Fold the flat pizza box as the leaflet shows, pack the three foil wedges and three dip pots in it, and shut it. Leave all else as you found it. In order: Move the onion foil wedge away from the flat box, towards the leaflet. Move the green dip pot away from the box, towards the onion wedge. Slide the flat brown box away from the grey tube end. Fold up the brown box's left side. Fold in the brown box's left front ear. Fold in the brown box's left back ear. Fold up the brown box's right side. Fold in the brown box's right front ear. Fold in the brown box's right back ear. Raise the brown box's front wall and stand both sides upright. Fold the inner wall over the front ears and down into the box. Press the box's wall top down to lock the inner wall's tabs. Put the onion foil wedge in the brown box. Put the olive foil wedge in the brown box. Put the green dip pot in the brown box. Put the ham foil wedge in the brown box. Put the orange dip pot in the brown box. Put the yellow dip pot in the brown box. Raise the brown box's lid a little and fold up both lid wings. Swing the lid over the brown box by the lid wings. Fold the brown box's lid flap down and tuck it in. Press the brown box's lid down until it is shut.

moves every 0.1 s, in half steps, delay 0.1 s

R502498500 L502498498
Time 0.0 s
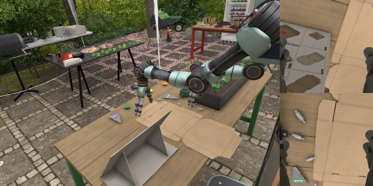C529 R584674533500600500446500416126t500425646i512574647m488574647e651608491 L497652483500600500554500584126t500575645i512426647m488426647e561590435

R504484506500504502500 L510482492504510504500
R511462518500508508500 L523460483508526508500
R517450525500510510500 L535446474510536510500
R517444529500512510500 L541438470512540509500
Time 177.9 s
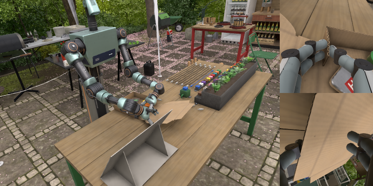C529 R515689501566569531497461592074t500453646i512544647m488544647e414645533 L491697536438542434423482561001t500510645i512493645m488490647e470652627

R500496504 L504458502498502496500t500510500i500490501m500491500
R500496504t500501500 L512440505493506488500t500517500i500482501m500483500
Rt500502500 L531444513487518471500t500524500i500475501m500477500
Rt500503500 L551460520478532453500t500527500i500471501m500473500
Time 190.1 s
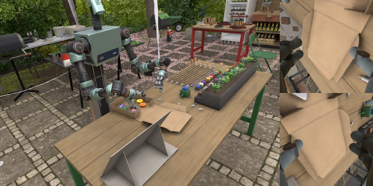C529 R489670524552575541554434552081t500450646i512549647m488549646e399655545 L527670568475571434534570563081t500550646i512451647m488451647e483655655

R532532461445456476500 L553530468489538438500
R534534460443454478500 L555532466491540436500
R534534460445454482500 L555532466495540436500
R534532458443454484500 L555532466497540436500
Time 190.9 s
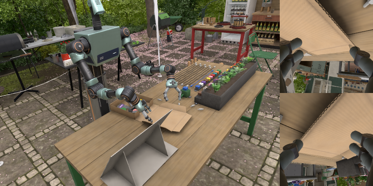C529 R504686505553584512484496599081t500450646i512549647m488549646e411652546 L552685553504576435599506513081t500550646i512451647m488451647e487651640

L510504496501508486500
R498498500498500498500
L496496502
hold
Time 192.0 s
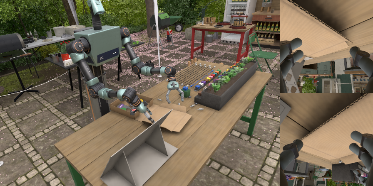C529 R506688503553584508476506597081t500450646i512549647m488549646e413651546 L555686551508576435600495506081t500550646i512451647m488451647e487650638

hold
R500530500498500500500 L502522500
R504560500 L504544500
R520556499 L502550498
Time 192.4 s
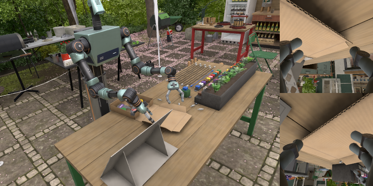C529 R507690503553584507476506597081t500450646i512549647m488549646e413651547 L555688551508576435600495506081t500550646i512451647m488451647e488650638

R540536494 L500546496
R551514484 L493532488
R547496480498500496500 L485512483498500498500
R524480491487500477500 L479488483491498482500
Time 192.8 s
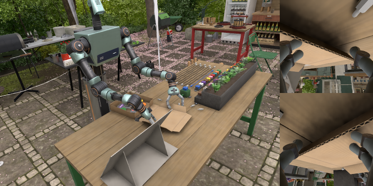C529 R514699501553585507476506597081t500450646i512549647m488549646e419647544 L555698549508576435600495506081t500550646i512451647m488451647e488649637

R498468506478498457500 L474470489484498465500
R483458517476496451500 L472458499480500461500
R485454519476496453500t500501499 L474454503478500463500
R491458520478498461500 L478458503479500467500t500498500
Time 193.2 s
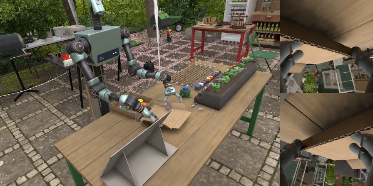C529 R517693500572569498479525594082t500449646i512548647m488549646e411653550 L551693547522565428597476508083t500552645i512453646m488451647e476654639

R495462518483500471500 L482462501481500475500t500497500i500498500
R507466514502498490500i500501500 L490464490490502496500t500496500
R521468511520496509500 L497468478501504522500
R530470505531494523500t500502500 L505472470512506536500t500496500
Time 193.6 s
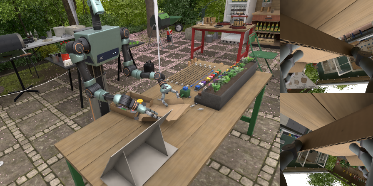C529 R516685504584554494483537592082t500449645i512548647m488549646e404656556 L547685547531552420592464512083t500552645i512451646m488451647e467657643

R530472503533492529500t500503501 L509474472516508541500i500501500
R526476503529492529500t500504501 L507476476518508539500t500495500
R522476503527492529500t500505501 L505478480518508535500t500494500
R512482505517494517500t500507501 L501486488511506522500t500493501
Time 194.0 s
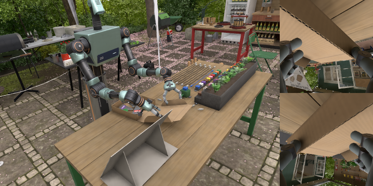C529 R522680503573568510476511596085t500446645i512549647m488549646e416650546 L549680541512566426599490506084t500553645i512451646m488451647e481651634

Rt500508501 L498490494
Rt500509501 L492496498500504502500t500492501
Rt500510500 L492496498
Rt500510500
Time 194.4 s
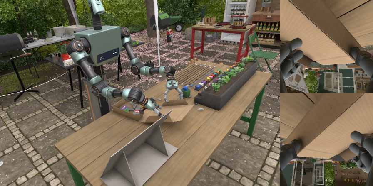C529 R523678503567572516474502596085t500446645i512549647m488549646e421646542 L550678540504571429600498504083t500552645i512452646m488451647e486648631

Rt500511500 Lt500492500
Lt500492500
Rt500510500 Lt500492500
R502492508512502503500t500510500 L498494496501496512500
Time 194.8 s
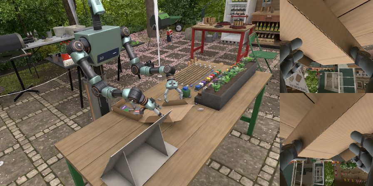C529 R523678503567572516474503596083t500448645i512549647m488549646e421646542 L550678540504571429600498504082t500551645i512452646m488451647e486648631

R508480504537518512500t500510500 L502482492500482540500
R516470497557532520500t500510500 L507472486501470562500
R516468495565536521500 L511468485501464570500
R516466493565542521500 L511466485501460570500
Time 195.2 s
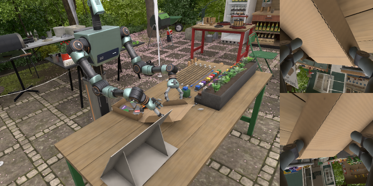C529 R524675503565572524488478597079t500452645i512549647m488549646e424642537 L551676538496571430596523517080t500548645i512452646m488451647e492644629

R512466493559548523500t500506501 L512466489505454564500t500495501
R510466496555550526500t500505501 L510464492507450560500
R510466494553554528500t500504501 L512464493509446560500
R510470492553554528500t500503500 L514470495509446558500t500495500
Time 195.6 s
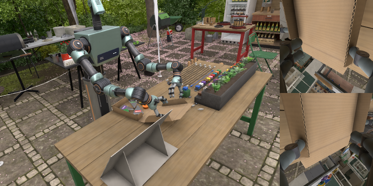C529 R527669500564570533526440576078t500454646i512549647m488549646e428636531 L554669536487569429564561547080t500549646i512452646m488451647e499639627

R507476488553556526500t500502500 L516476499509446558500
R505482484553556526500 L518480501509444560500t500496500
R501486484551554526500t500501500 L518484503509444558500
R499488482551554526500 L516486505509444558500
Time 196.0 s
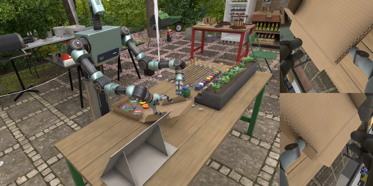C529 R529665497564569533559428537078t500454646i512549647m488549646e430632527 L557665536486569429517572567080t500549646i512452646m488451647e503635626

R495492482553556528500t500499500 L516490509509444558500
R491496482553556526500 L515494513507446558500t500497500
R487498487553556526500 L513496517507444558500
R478494493551554526500 L501490524508446556500
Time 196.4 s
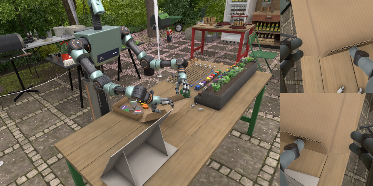C529 R528663491564569533576441475079t500452646i512549647m488549646e430629524 L562664538487569429453559566080t500549646i512452646m488451647e506633627

R460478506547552524500t500499500 L482476537506448552500
R445464522535542519500 L462462544504458540500t500498500
R442452541508518506500 L446450540503482512500t500499500
R444446552490498498500t500498500 L436444537504502490500t500501500
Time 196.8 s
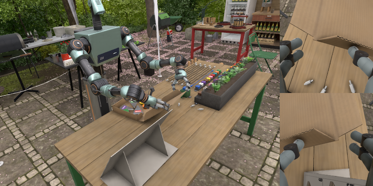C529 R521659491565569532567468433079t500452646i512549647m488549646e424635524 L560660545488569428416532545078t500547646i512452646m488451647e504638633

R446448556482486497500 L431446533503512482500t500502500
R446456556484480497500 L429452531503518484500t500503500
R442466559492476500500t500498500 L425462533502524492500
R441474561498472502500 L423472535502530500500t500503500
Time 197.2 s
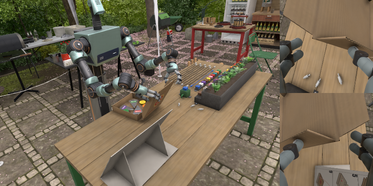C529 R509649502563572529572460443081t500451645i512549647m488549646e416643530 L547649554492572431424540551079t500547646i512452646m488451647e496645637

R439480563498468498500 L422478539500532500500
R437486563498466494500 L420484540494534496500t500503500
R435494563498466492500 L418492540492534496500
R433500563499466488500 L418498542490534496500
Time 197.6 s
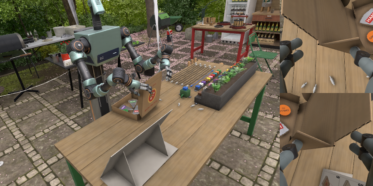C529 R496645515556572540582457462082t500449645i512549647m488549646e409646531 L531645562478572434439543567082t500550646i512452646m488451647e493649642

R433506561499466486500 L420504544488534497500
R433512561499468486500t500501500 L420510546486532497500
R432518559501470486500 L424518545486528497500t500499500
R444520548503478488500t500503500 L438518539488522499500
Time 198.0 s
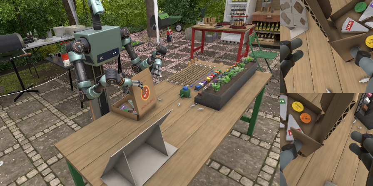C529 R481646528551568552584449484083t500448645i512549647m488549646e396651533 L514646572465567435459551576083t500551645i512452646m488451647e486653652

R469512529504488492500t500503501 L463510522492512500500
R492502510t500504501 Lt500498500
Lt500497500
Rt500505501 Lt500496500
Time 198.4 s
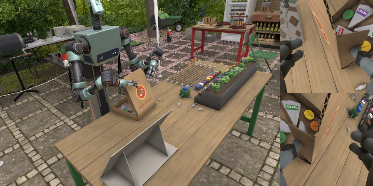C529 R474648535549565558582444493084t500448645i512549647m488549646e387652534 L505648577459564435468556576084t500552645i512452646m488451647e482655660

hold
Rt500505500 Lt500496500
hold
R487508515498498498500t500505500 L480508507498502498500
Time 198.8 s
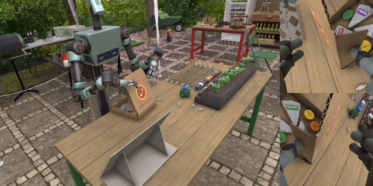C529 R474648534549565559583444493082t500449646i512549647m488549646e387652534 L505648577459564435468556576083t500551645i512452646m488451647e482655659

R465524534496490494500 L453522516496506496500t500496501
R450536544496484492500 L433534525496510494500
R444544546496482490500t500504501 L427542529494512492500
R450550542494484490500 L435550529492514490500
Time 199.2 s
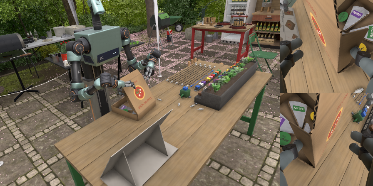C529 R468653540546565560581442500081t500450645i512549647m488549646e379653538 L498652580458565437474558577082t500550645i512452646m488451647e473658663

R456558540493486488500 L445558526492514490500
R460564536493486488500 L451564524492514490500
R463568530493486488500 L457568524492512490500
R469572525493488488500 L463574522492512490500
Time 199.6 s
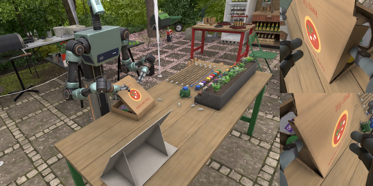C529 R458665548544565562576436513081t500450646i512549647m488549646e366654546 L486665587456565438487564576082t500551645i512452646m488451647e457658671

R475576519493488488500 L471580517492512490500t500496501
R483560513496492490500 L480564511492510492500t500496501
R490530506498496494500 L490532504
hold
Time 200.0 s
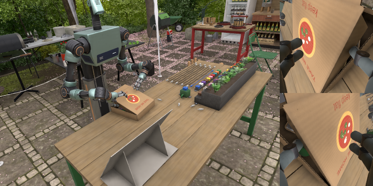C529 R453680551544565562569431523081t500450646i512549647m488549646e359654554 L480680590455564438499569572080t500549646i512452646m488451647e447657677

Lt500498500
hold
Rt500501500i500502500m500503500 L496500500t500501500i500497500m500498500
R496488490t500491500i500511500m500511500 L504494508t500510500i500489500m500490500
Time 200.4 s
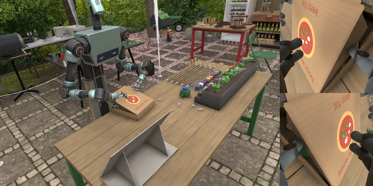C529 R452681551544565562568431524081t500450646i512549647m488549646e358654554 L480681591455564438500569572080t500549646i512452646m488451647e447657677

R489474474t500486500i500515500m500515500 L515484519t500512500
R493452472502502504500t500484499i500513500m500513500 L519464519t500513500m500492500
R503434478504504508500 L519444513t500505500
R525446485515512519500t500495500 L506438502500494510500
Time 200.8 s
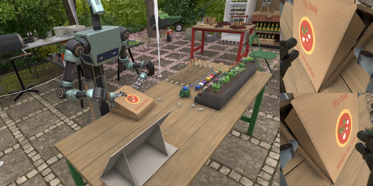C529 R451678547544565562568431523102t500440646i512560647m488560647e355651546 L482678593455564438499569572098t500558646i512443647m488443647e453656683

R548478492526522535500t500500501 L490444490503486522500
R562500495532530545500t500502500 L473454479505478532500
R566508497536532548500 L461464472506474542500
R560514501534530547500 L457476472506474542500
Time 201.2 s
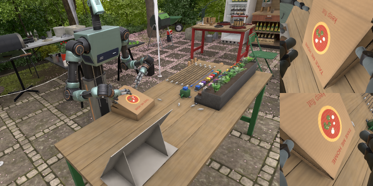C529 R460669544539563567585447501113t500434646i512564647m488564647e372655544 L482665591453559435483566573102t500561646i512441647m488441647e456656683

R548520506528526537500 L461486480505480532500
R519534519513514513500 L468500491503488516500
R487548535495498486500 L476512503
R491540532500500490500 L483520513498504492500
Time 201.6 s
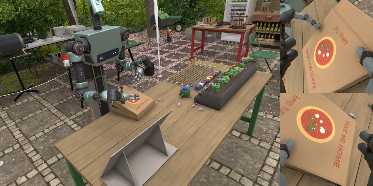C529 R470675546536558573593471477112t500435645i512564647m488564647e386657549 L474662586450551430457556571102t500561646i512441646m488441647e444656676

R517526521515512511500 L489526519495510484500
R542512506525522531500t500499500 L493518516497508488500
R558504497532526545500 L489506513
R562500495536526550500 L480490509502496506500
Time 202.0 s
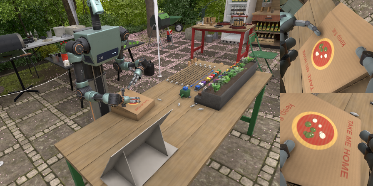C529 R473681550538554575592480468112t500435645i512564647m488564647e388658554 L471667590451553431464560571102t500561646i512441646m488441647e440655679

R560498497536526552500 L474476505503492516500
R558498497534526555500 L468466505503488522500
R558498497532524553500 L468462503503486522500
R540498498522516537500 L478472501503492516500
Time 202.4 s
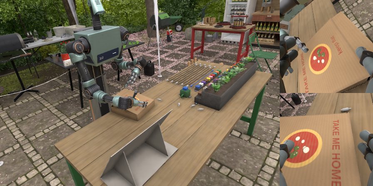C529 R487681549533546582583527451112t500435645i512564647m488564647e404655550 L466662591450550429455555570102t500561646i512441646m488441647e435653680

R514498499509508514500
R500498500 L498498502500500502500
hold
hold
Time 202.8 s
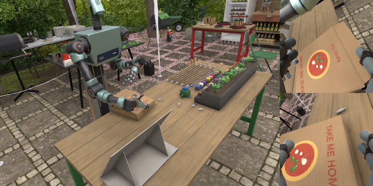C529 R492681549533542585573546449112t500435645i512564647m488564647e410653548 L463659591449547428448550569102t500561646i512441646m488441647e432652680

R494516502 L496528500
R492532504 L494558502498500498500
R490536506 L492568504
R490530506 L490566506
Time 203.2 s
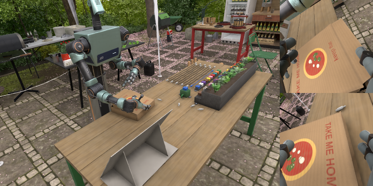C529 R491685549533542585573545449112t500435645i512564647m488564647e409653548 L463665591449547428448551569102t500561646i512441646m488441647e430651681

R488520509 L490566506
R484510511 L490564506
L494556504t500500499
L496544502t500500499
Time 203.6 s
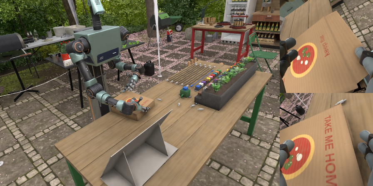C529 R489690551533542584573545449112t500435645i512564647m488564647e407654550 L461680592449546427448551569102t500560646i512441646m488441647e427650683

R498498500 L498532500
L500528500t500503499
L500518498t500505500
L500512498500498496500t500508500
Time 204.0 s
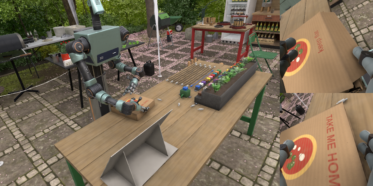C529 R488690551533542584573545449112t500435645i512564647m488564647e407654550 L460687593449546428448550569096t500555645i512441646m488441647e428650683

Lt500509500
Lt500511499
Lt500511499
Lt500511499
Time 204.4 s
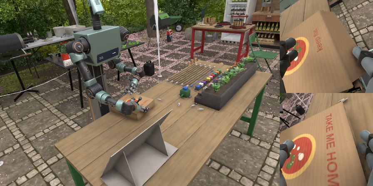C529 R488690551533542584573545449112t500435645i512564647m488564647e407654550 L460687593449547428447549569097t500556646i512441646m488441647e428650683

L500504500t500510499
L498482502t500509498
L492458506
L481466515
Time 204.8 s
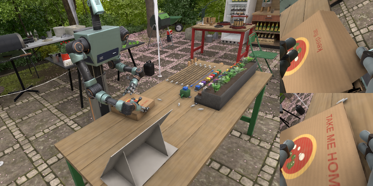C529 R488690551533542584573545449112t500435645i512564647m488564647e407654550 L460686592449547428447549569105t500563646i512441646m488441647e427650683

L469488521t500499500
L477512515t500494501
L492528504
L508524494t500495501
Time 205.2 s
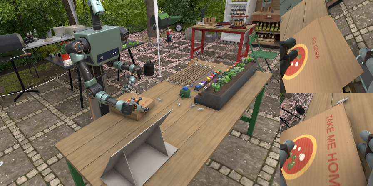C529 R488690551533542584573545449112t500435645i512564647m488564647e407654550 L456684596450547427448551569107t500566644i512441646m488441647e422646686

L519508487
L521498487
L521492487
L519488485t500497501
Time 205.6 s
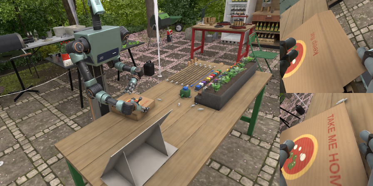C529 R489690551533542584573545449113t500435645i512564647m488566646e407654550 L459687594450547427448551569105t500563645i512441646m488441647e426649684

Rm500495501 L519486485t500495501
Rm500492502 L519484485t500493501
Rm500490503 L519482485t500491502
Rm500487503 L521486485t500488502
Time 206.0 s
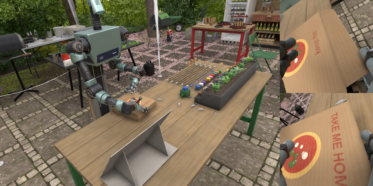C529 R489689550534543584573544448117t500434645i512566646m488572644e407654550 L463684591449547428448550569109t500567644i512441646m488441647e429651682

Rm500485504 L521490485t500486503
Ri500496501m500482505 L519492485t500484503
Rm500481505 L515494485t500484503
Ri500495501m500479505 L510496490t500486502
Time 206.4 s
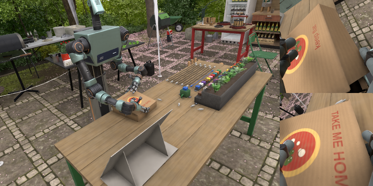C529 R489689550534543584573544448118t500434645i512567646m488573644e407654550 L467683589449547428448550569106t500564645i512441646m488441647e433653680

Rm500480504 Lt500489502
Ri500499500m500481504
Ri500501500 Lt500494501
L498498500t500496500
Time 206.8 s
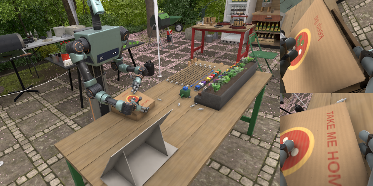C529 R489690550533543584573544448111t500434645i512563647m488563647e407654550 L468683587450547428448550569097t500556646i512441646m488441647e434654679

Lt500497500
Ri500501500m500490502 Lt500499500
R496498504498500496500m500491501 L502496498t500499500
R492500502496502492500 L504496496498502500500t500501500
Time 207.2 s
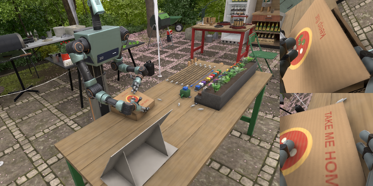C529 R489690551533543584573545448110t500435645i512564647m488560648e407654550 L468683587450547427448551569097t500555646i512441646m488441647e434654679

R490504502494502490500m500492501 L502498498498504500500t500501500
R492504504493500488500m500493501 Lt500501500
R492506506491500488500m500495501 L496500502500500498500
R490510506489500486500 L492500504t500500499
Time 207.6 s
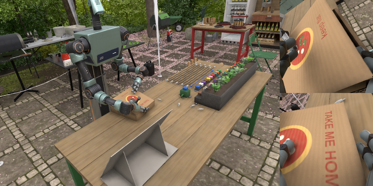C529 R488690551537544582575537446110t500434645i512564647m488559648e404655551 L468683587448546428449551569100t500559646i512441646m488441647e436654678

R490512506489500484500m500497500 L488498509t500499500
R490514506487500483500m500499500 L484496511
R490518506485500481500t500502501m500501500 L481490513
R490516506485500481500m500502500 L480480511
